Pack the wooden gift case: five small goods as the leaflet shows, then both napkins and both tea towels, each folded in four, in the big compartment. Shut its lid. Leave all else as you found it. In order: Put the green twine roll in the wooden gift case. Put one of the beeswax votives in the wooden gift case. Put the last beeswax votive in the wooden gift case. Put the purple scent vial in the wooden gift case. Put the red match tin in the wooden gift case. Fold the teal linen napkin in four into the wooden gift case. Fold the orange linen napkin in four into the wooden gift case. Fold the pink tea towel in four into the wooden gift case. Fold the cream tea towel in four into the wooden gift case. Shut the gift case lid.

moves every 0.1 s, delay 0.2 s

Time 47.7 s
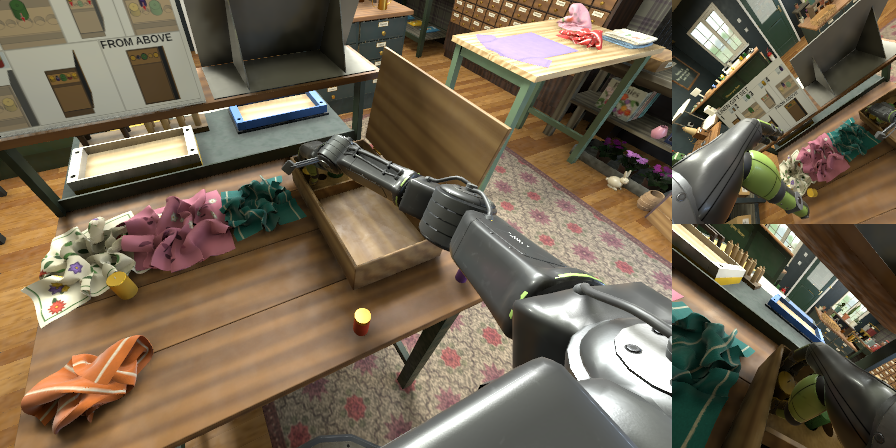C547 R487636420490597524461474588031t516522624i524568625m506568626r490543556l478542551e553584331 L437511345500600499542499409096t515512623i521394624m504394625r487393622l472396602e421502265 E475548

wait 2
R501500500
Rt499515497
hold
R501500499
hold
Rt500511498i500495499m500494499
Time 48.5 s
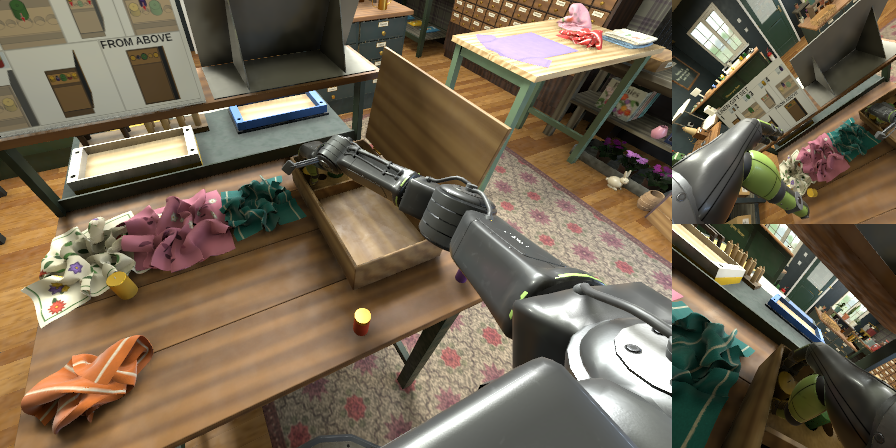C547 R487636420490597524461474588031t515522625i524568625m506568625r490543556l478542551e553584331 L437511345500600499542499409096t515512623i521394624m504394625r487393622l472396602e421502265 E475548

Rt500503500i500499500m500498500
Rt500499500i500501500m500501500
Rt500497500i500504500m500503500
Rt500496500i500506500m500507500r500500501
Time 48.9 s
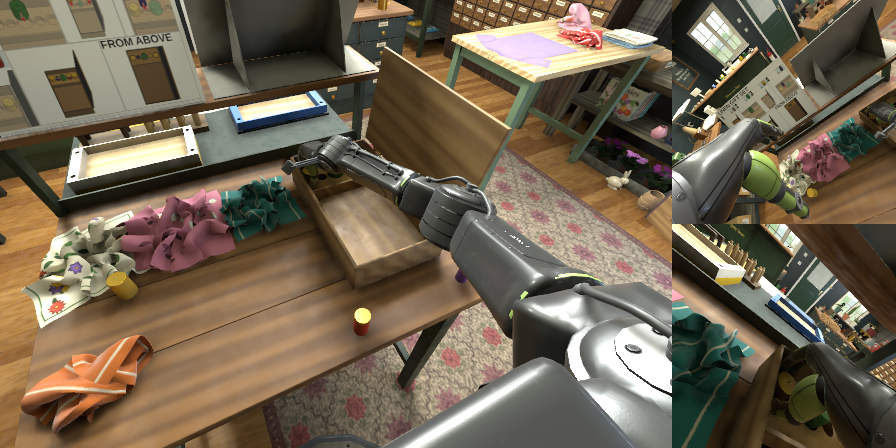C547 R487636420490597524461474588032t515521625i524568625m506568626r490543556l478542551e553584331 L437511345500600499542499409096t515512623i521394624m504394625r487393622l472396602e421502265 E475548

Rt500495499i500507500m500508499r500499502l500499504
Rt500498500m500505499r500498506l500499503
Rr500499504l500498506
Rt500502500r500497504
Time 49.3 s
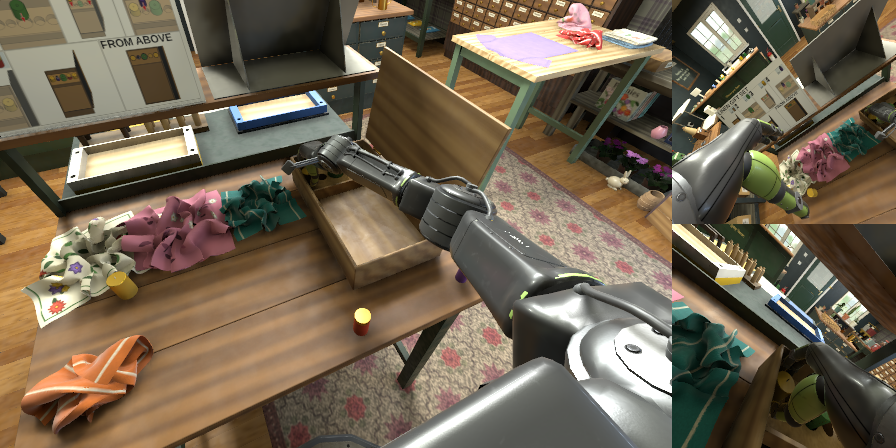C547 R487636420490597524461474588043t515517625i524574625m506575626r490542557l478541552e553584331 L437511345500600499542499409096t515512623i521394624m504394625r487393622l472396602e421502265 E475548

Rr500498503l501499504
Rr500499503
hold
Rr500500502
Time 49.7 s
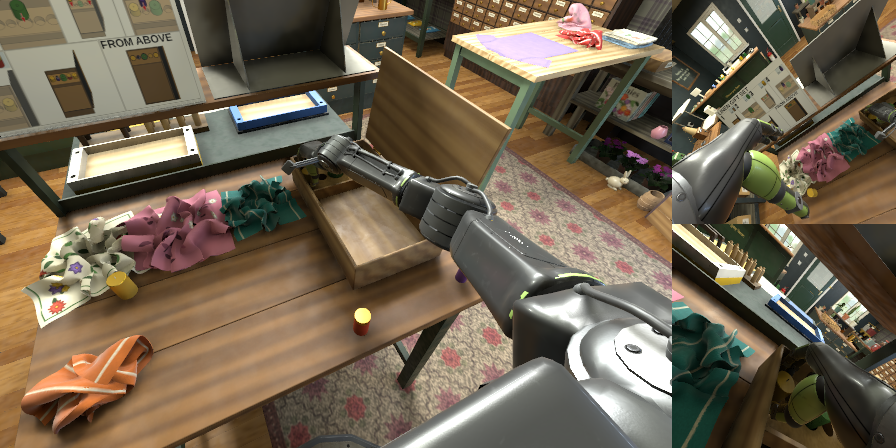C547 R487636420490597524461474588045t515517624i524577625m506577625r490539563l478539558e553584331 L437511345500600499542499409096t515512623i521394624m504394625r487393622l472396602e421502265 E475548

R502498500t500497500i500503500m500503500r500500502
R502490499r500501501
R502480499r500501501
R501468498
R499461495500499500500
